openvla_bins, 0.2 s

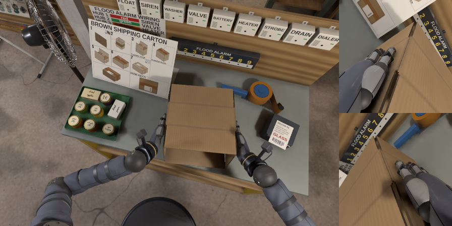R 192 85 844, -88 -32 36, 48 -47 74, 32, tips 55 104 74, 27 146 93, 5 157 97, -17 148 93, -40 125 83. L 41 69 853, 95 -13 27, 30 55 -78, 32, tips 55 -104 74, 27 -146 93, 5 -157 98, -17 -147 95, -40 -123 84. Base. Camera 992, -1 -37 -93

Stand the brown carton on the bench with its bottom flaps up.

136 114 107 88 124 135 46 128 128 128 128 127 129 127 126 130 128 127 130 128 127 128 137 111 108 89 126 136 77 129 128 128 128 128 128 129 130 130 127 129 128 128 128 128 128 128 128
